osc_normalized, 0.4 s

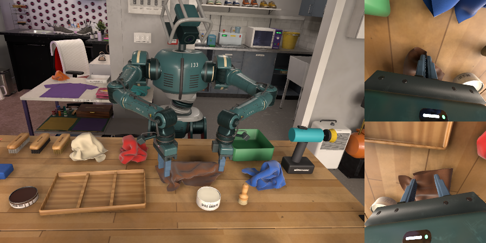R 582 -67 43, 0 -1 -100, -91 -42 0, 45. L 544 156 31, -1 0 -100, 100 -1 -1, 3. Base. Camera 1350 -55 604, -90 5 -43, 3 100 6

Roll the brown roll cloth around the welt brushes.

[-0.003, -0.025, -0.113, 0.001, 0.000, -0.111, 0.18, 0.000, 0.000, 0.000, 0.000, 0.000, 0.000, 1.00, 0.000, 0.000, 0.000]
